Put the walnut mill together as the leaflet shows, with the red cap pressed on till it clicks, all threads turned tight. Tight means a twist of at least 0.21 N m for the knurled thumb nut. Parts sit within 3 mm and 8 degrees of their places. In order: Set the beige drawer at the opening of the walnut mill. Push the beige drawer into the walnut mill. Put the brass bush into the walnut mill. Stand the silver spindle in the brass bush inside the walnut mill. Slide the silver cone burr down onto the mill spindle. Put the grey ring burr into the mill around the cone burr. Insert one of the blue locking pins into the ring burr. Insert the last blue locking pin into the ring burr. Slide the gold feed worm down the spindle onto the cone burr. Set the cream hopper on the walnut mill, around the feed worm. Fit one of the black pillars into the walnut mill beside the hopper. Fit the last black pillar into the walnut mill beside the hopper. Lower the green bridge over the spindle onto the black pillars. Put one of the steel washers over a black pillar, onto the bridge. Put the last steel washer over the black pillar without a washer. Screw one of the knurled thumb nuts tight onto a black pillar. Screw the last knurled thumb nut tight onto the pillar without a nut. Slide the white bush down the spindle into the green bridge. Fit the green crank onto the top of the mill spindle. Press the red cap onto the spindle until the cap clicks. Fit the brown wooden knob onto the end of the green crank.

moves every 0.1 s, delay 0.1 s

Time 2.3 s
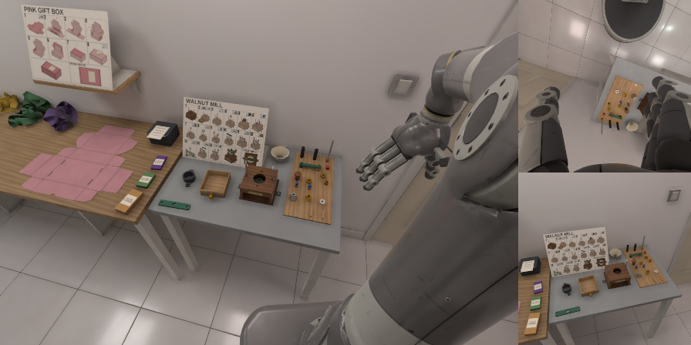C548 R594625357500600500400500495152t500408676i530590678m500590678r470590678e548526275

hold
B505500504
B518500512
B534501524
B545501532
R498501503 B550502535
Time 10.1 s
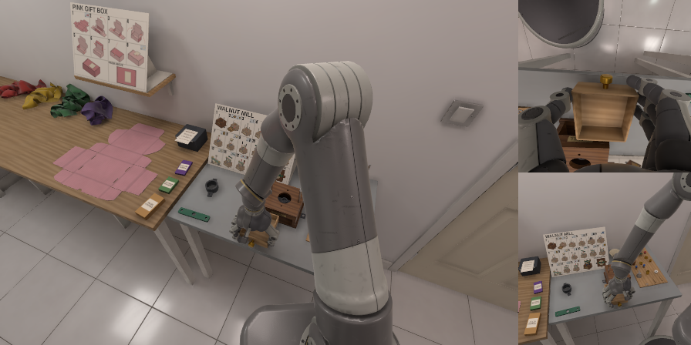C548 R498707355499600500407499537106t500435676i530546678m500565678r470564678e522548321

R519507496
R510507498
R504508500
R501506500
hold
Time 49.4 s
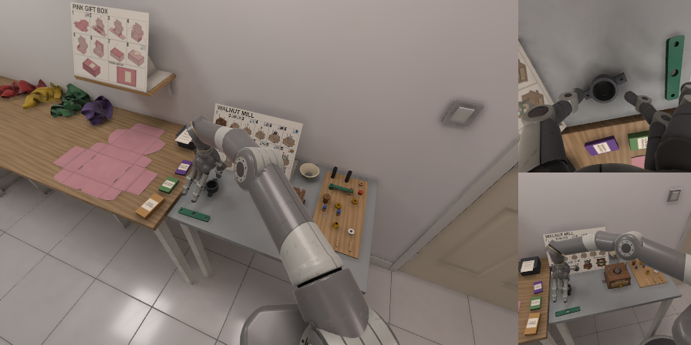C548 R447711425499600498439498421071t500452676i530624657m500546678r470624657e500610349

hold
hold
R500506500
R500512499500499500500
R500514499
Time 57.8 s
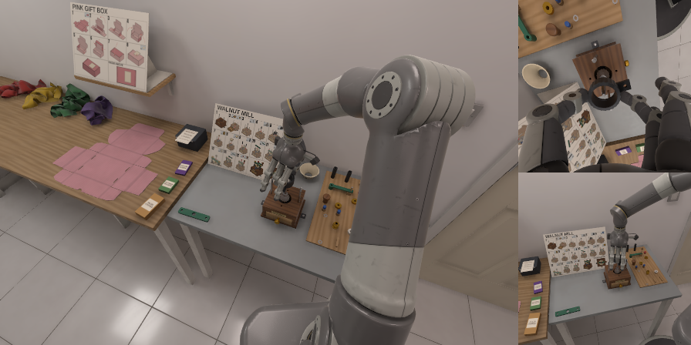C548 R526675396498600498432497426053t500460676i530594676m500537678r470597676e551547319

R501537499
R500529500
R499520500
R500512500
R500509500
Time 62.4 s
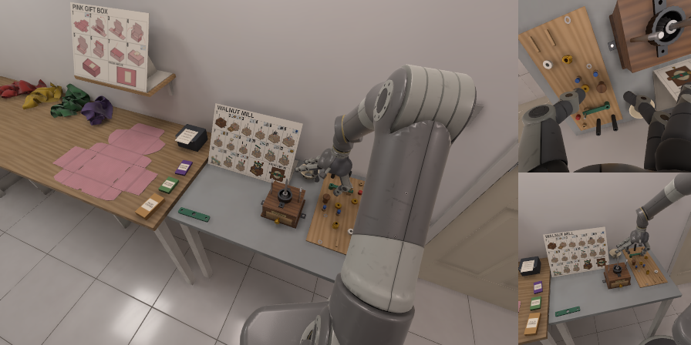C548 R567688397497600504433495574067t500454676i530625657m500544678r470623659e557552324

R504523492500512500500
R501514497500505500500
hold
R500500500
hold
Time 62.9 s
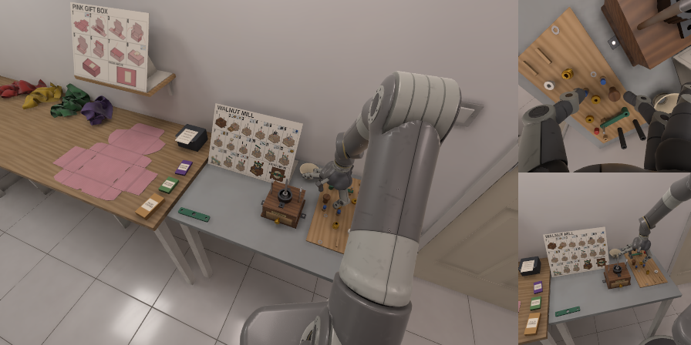C548 R570698394497600504451495587067t500454676i530625657m500544678r470623659e557555327

R500500500
R500504500t500508500m500492500
R500509500t500512500m500488500
R500513500t500512500m500488500
R500514501t500512500m500488500
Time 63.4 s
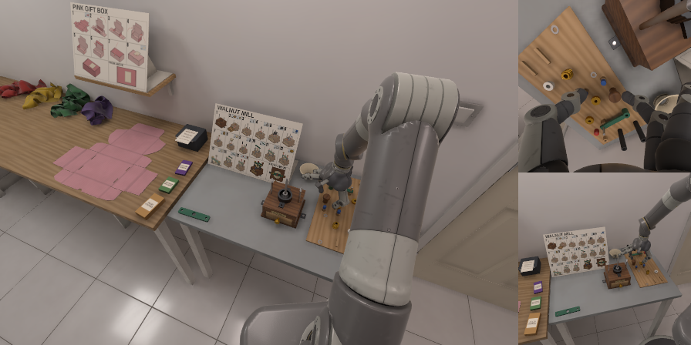C548 R570700394497600504451495587056t500459676i530625657m500539678r470623659e557556328

R500515500t500501500m500498500
R500514500t500504499i500498502m500494499r500500499
R500515500t500503500i500500499m500497500r500502498
R500516500t500505500m500495500r500502498
R500516500t500504500i500501499
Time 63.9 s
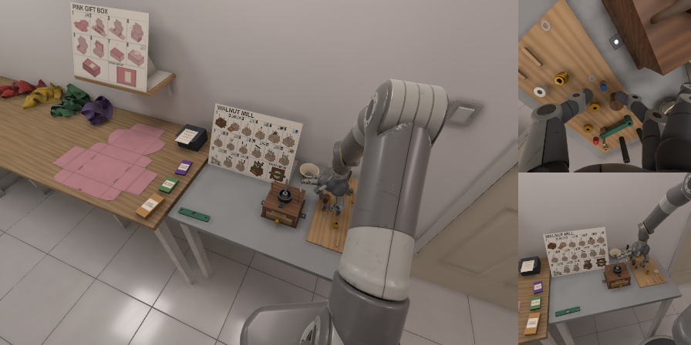C548 R570708394497600504451495587037t500468676i530624658m500528678r470621660e559561332

R500516500t500501500m500499500
R500512500t500504499i500503498m500494498r500502498
Rt500502500i500503497m500499500r500503497
Rt500503499i500501499m500496499
Rt500506499i500496503m500492498r500500499
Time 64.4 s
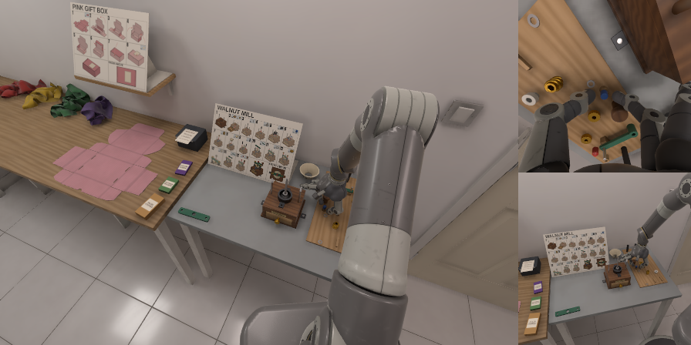C548 R570715394497600504450495587027t500472675i530623659m500523677r470620661e560565335

Rt500501500i500501499m500499500r500504496
Rt500501501m500500501
Rt500502501m500499502r500507494
Rt500503501
Rt500504500m500496500
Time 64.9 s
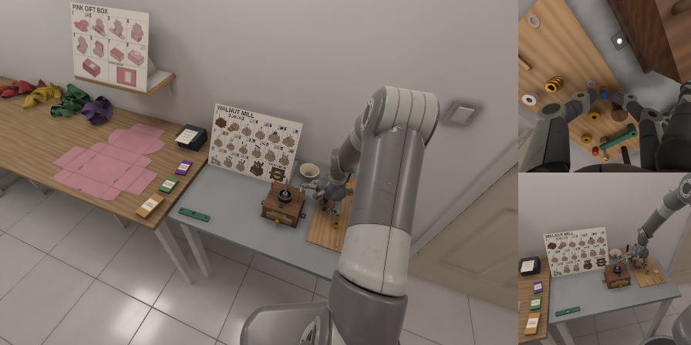C548 R570715394498600504450495587022t500475676i530624657m500520678r470620661e560565335

Rt500505500m500495500
Rt500505500m500495500
Rt500505500m500495500
Rt500505500m500499500
Rt500502499i500499501m500496498
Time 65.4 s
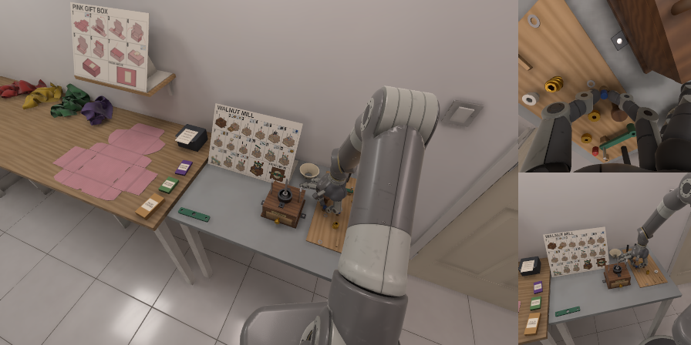C548 R570715394498600504450495587010t500481676i530624657m500515678r470624657e560565335

Rt500504498i500495505m500491496r500497502
Rt500506497i500493506m500487494r500492506
Ri500493506m500488495r500490508
R500494501i500492506r500492506
R499483502500499500500t500507497i500492506r500496503
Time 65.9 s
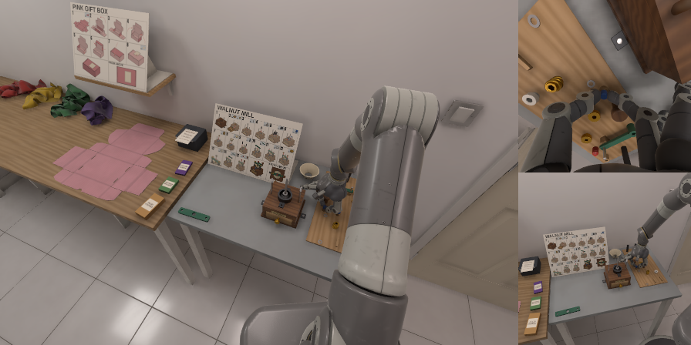C548 R570715394497600504450495587008t500482676i530618663m500514677r470612668e560565335

R497471506501497500500i500492506
R494463513500493500500i500492505r500500499
R488458512500491500500i500492505
R480457505500490500500
R475457497499489500500i500494503r500503498
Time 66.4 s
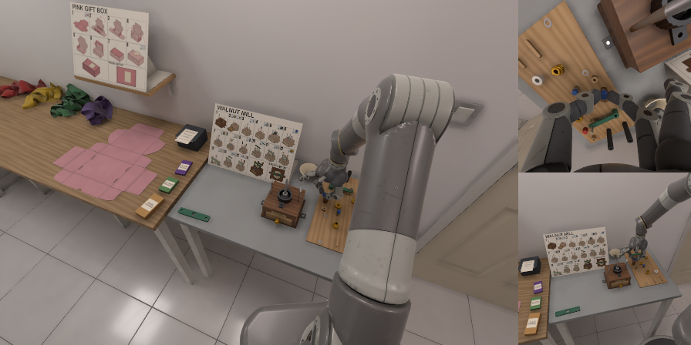C548 R566697398497600505441494581008t500482675i530606671m500514677r470604673e557557329

R473457492499489500500
R472458491500490500500
R472458490500490500500i500496502
R471458490499490500500
R470459490499490500500i500496502
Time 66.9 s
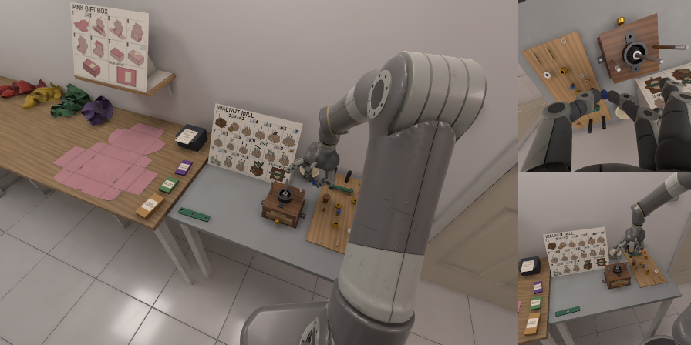C548 R551673394497600504426495567008t500482675i530599675m500514677r470604673e550543316

R468467490499487500500
R464481488499485500500
R465504490499484501500
R471527493499485501500i500498500
R477543495500487500500
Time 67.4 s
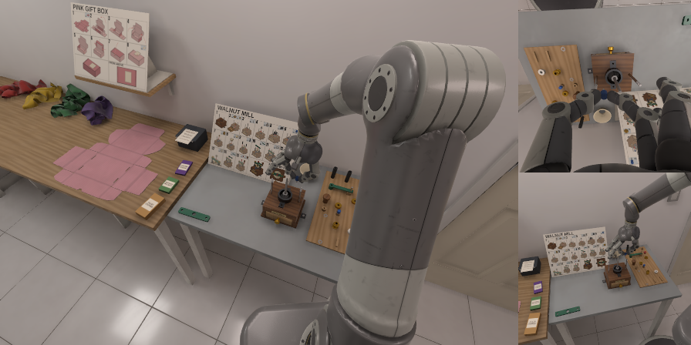C548 R532664389496600503411495545008t500482675i530596676m500514677r470605672e544537307

R482548496500489500500
R485543497500491500500
R489537497500493501500
R492528498501495501500
R495518499501496500500
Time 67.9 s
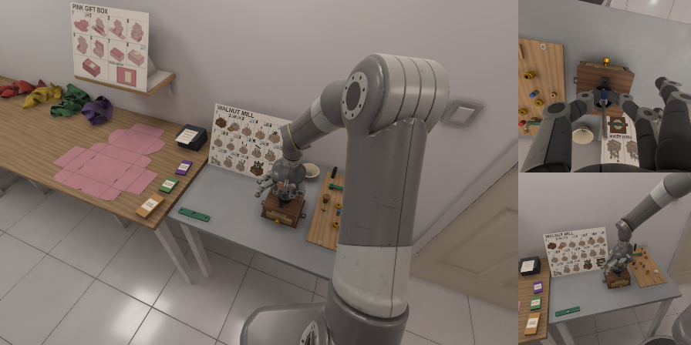C548 R524687387495600501404495528008t500482675i530594676m500514677r470605672e543545319

R497511499
R499509500
R501507500
hold
R500500500
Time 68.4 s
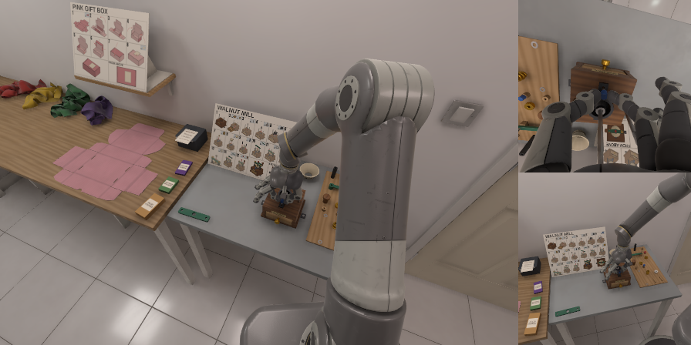C548 R523693387495600501404495526008t500482675i530594676m500514677r470605672e542549323

hold
hold
R500502500
R500504500501500500500
R500505500
R500505500
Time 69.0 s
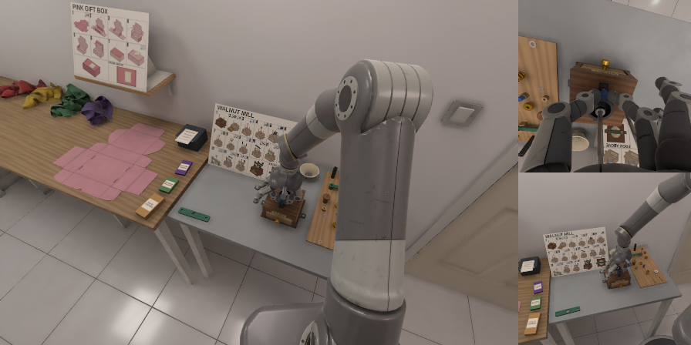C548 R523694387495600502404495526008t500482675i530594676m500514677r470605672e542549324

R500506500
R500506500
R500507500
R500507500
R500504500
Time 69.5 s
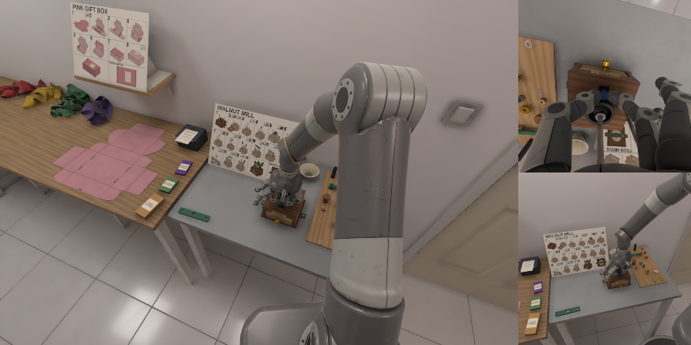C548 R523698387495600502404495526008t500482675i530594676m500514677r470605672e542551326

hold
hold
R500501500t500503499m500494498r500502499
Rt500501500m500499500r500501500
R500500500t500498500m500502500
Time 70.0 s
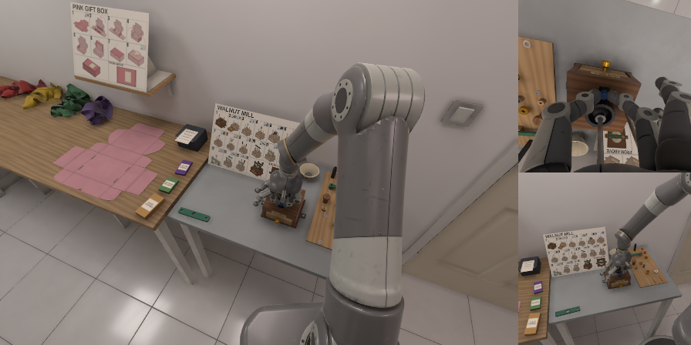C548 R522698387495600502404495526008t500482675i530594676m500514677r470605672e542551326

R500499500t500497500m500503500
R500493500t500496500m500504500
R501486499500502501500t500493500i500509496m500508500r500506496
R506481496500511501500i500516492r500512491
R512479493500521500500i500521488r500510493
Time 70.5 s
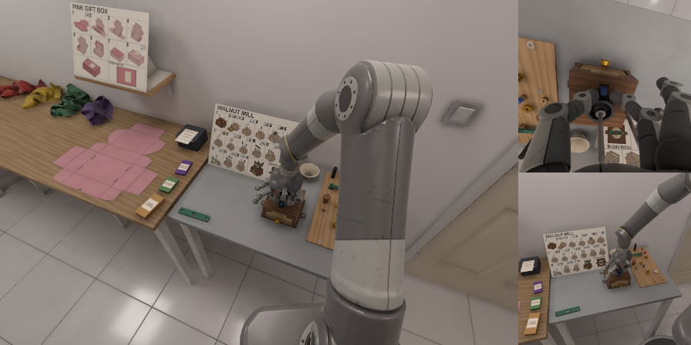C548 R523694386495600503405494529020t500476676i530599674m500520678r470606671e542549324

R517476491500529500500i500519488r500513490
R519473489500533500500i500514489m500501500r500514489
R521472489499535500500i500509493r500509493
R521473489499535500500r500506495
R522476491499535500500i500503498r500503497
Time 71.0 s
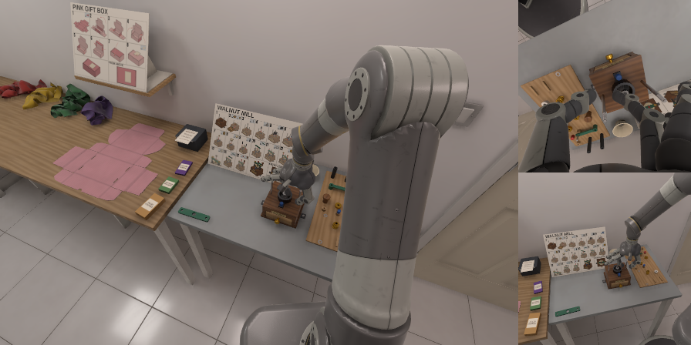C548 R533680381497600506437494577027t500473676i530623658m500524678r470622659e540540312

R523481493499535500500r500502498
R527488497499535500500
R529494499499534500500
R532500502500534500500
R533505504500535500500
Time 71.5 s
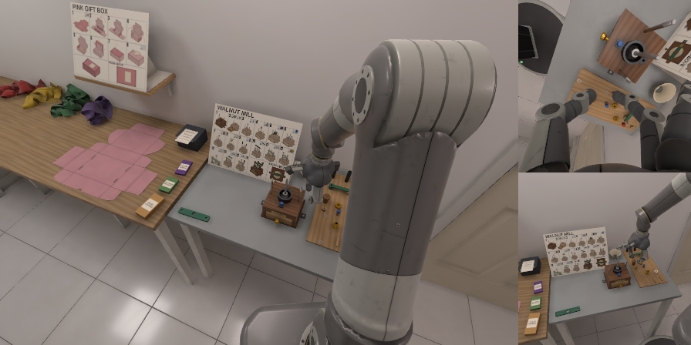C548 R547672378500600505499495600027t500473676i530624657m500524678r470624657e539535304

R533510505500535500500
R531514506500535499500
R528518506500534499500
R525521507500534500500
R523525507500535500500
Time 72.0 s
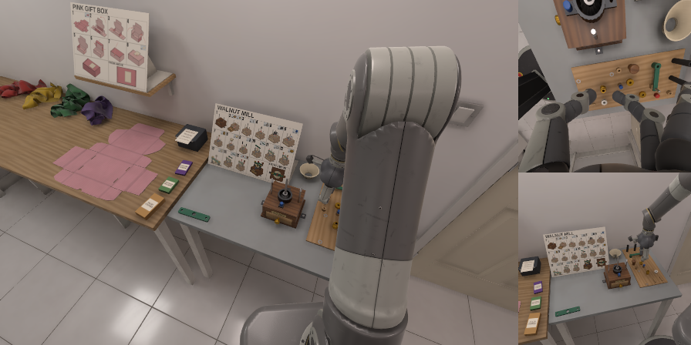C548 R564680381503600504562495578027t500473676i530624657m500524678r470625657e539540312

R521528507500535500500
R519529507501534499500
R519529507501534499500
R519530507501535500500
R520530508501534500500
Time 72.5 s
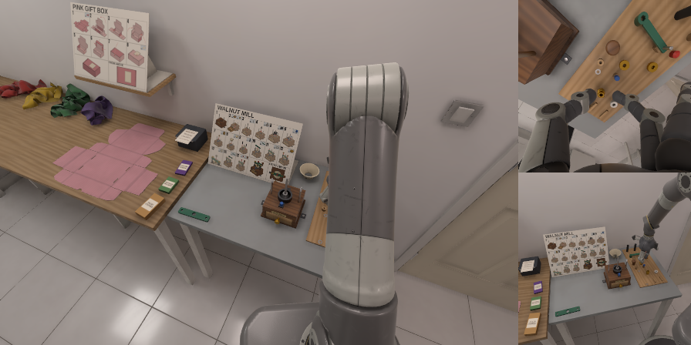C548 R576695385505600501597495522027t500473676i530624657m500524678r470625657e539551327

R518527507500531499500
R514523505500526499500
R509519503501517500500
R505515502501508500500
R502508500501503500500
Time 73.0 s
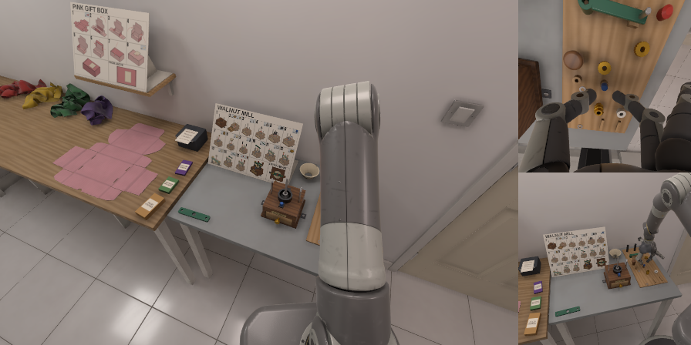C548 R584709388505600498597495475027t500473676i530624657m500524678r470625657e539565338

R500503500
hold
hold
R500505501
R500510501
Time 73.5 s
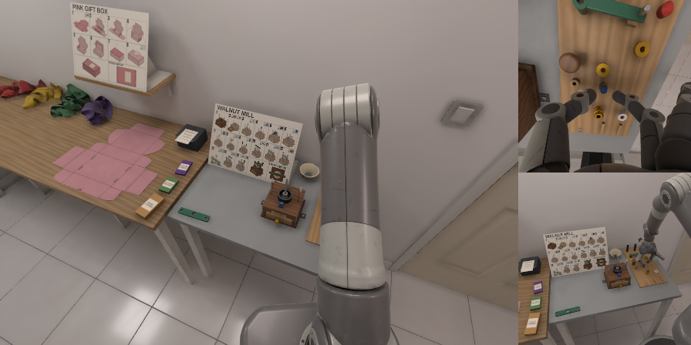C548 R584711388505600499596495474027t500473676i530624657m500524678r470625657e539566339

R500511501
R500509501
R500505500
hold
hold
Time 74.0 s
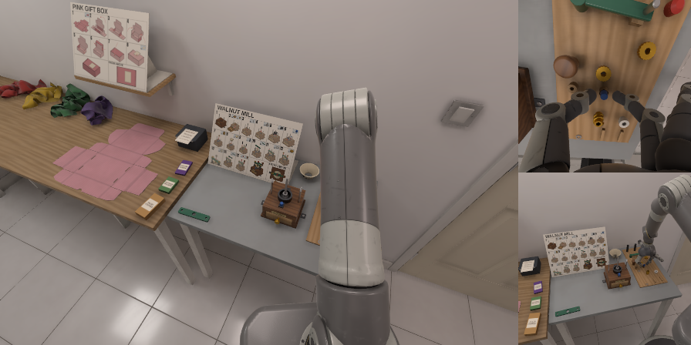C548 R584715389505600499596495474027t500473676i530624657m500524678r470625657e540570341

Rt500503500m500496500
Rt500504500
Rm500496500
Rt500504500m500496500
Rt500504500m500496500
Rt500504500m500496500
